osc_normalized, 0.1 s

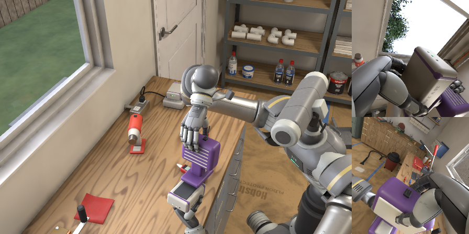R 580 -39 430, -1 22 -98, 81 58 12, 43, tips 14 9 105, 18 65 105, 4 65 106, -11 65 102, -23 64 91. L 631 -11 270, -42 -25 87, -56 83 -4, 69, tips 13 3 105, 17 -79 105, 4 -79 106, -11 -79 103, -23 -70 91. Camera 954 702 1179, -30 -73 -61, -92 39 -3

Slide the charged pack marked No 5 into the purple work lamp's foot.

[0.000, 0.000, 0.000, 0.000, 0.000, 0.000, 0.28, 0.000, 0.000, 0.000, 0.000, 0.000, 0.000, 0.000, 0.000, 0.000, 0.000, 0.000, 0.000, 0.000, 0.000, 0.000, -0.049, -0.028, 0.000, 0.009, 0.002, 0.000, -0.33, 0.000, 0.000, 0.000, 0.000, 0.000, 0.000, 0.000, 0.000, 0.000, 0.000, 0.000, 0.000, 0.000, 0.000, 0.000]
